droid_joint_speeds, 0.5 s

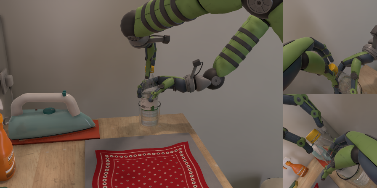R joints -15 55 2 99 -23 -42 73, 744 136 134, 24 94 -26, 97 -24 0, 47, tips 14 10 148, 24 73 143, 6 72 145. L joints 2 39 5 77 40 46 -90, 756 107 222, 14 -31 -94, -41 85 -34, 51, tips 14 -8 146, 24 -74 144, 6 -73 144. Torso joints 492. Camera 187 957 543, 53 -76 -38, -81 -58 1

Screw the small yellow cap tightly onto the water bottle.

[0.00, 0.00, 0.00, 0.00, 0.00, 0.00, 0.00, 0.73, 0.000, 0.000, 0.000, 0.000, 0.000, 0.000, 0.000, 0.000, 0.000, -0.06, -0.16, -0.02, 0.30, 0.13, -0.49, 0.11, 0.59, 0.002, -0.010, 0.000, -0.001, 0.003, 0.000, 0.000, 0.000, 0.000, 0.000]
